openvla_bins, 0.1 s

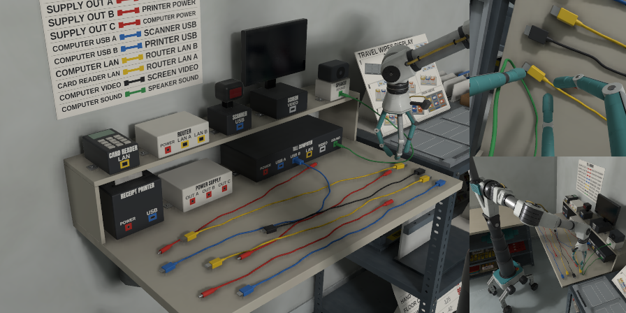R 482 -8 1698, 11 88 47, -86 32 -39, 35, tips 0 -41 200, 13 8 199, -13 8 199. Base. Camera 1621, -1 -91 -42

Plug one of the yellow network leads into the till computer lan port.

129 131 130 128 129 129 51 128 128 128 128 128 128 128 128 128 128 128 128
